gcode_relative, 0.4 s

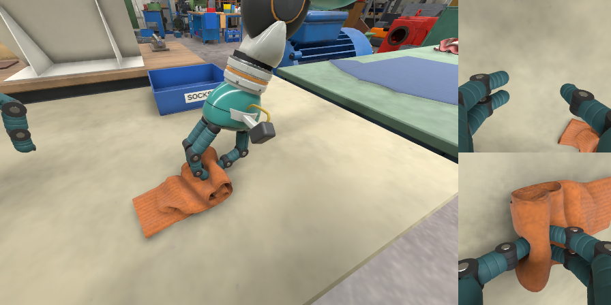R 372 -105 26, 1 38 -93, 1 93 38, 13, tips 0 -11 139, 12 18 144, -12 18 144. L 458 165 101, 0 0 -100, 44 -90 0, 54, tips 0 36 145, 12 -35 147, -12 -35 147. Base. Head -28 42. Camera 182 -39 243, 66 -35 -67, -47 -88 0

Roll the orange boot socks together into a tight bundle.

T1 G91 G1 X-0.2 Y3.1 Z0.4 A1.5 B-0.1 C0.0 S16.0
T1 M100 (thumb) 0.0 -13.8 7.7
T1 M100 (index) 0.0 9.9 4.4
T1 M100 (middle) 0.0 10.1 4.1
